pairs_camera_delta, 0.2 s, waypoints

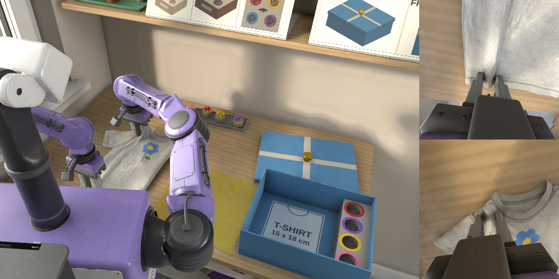R -237 -23 1313, 6 67 74, 92 26 -30, 27. L -348 142 1116, -1 77 64, 92 26 -30, 26. Base. Camera 841, 1 -77 -64

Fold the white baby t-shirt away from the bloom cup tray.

R: position x=+0 y=+2 z=+2 grip=-5 | L: position x=-1 y=+1 z=+2 rotation rx=-0.1 ry=+0.0 rz=+0.1 grip=-4 | base forward=+0 left=+0 turn_left=+0.0
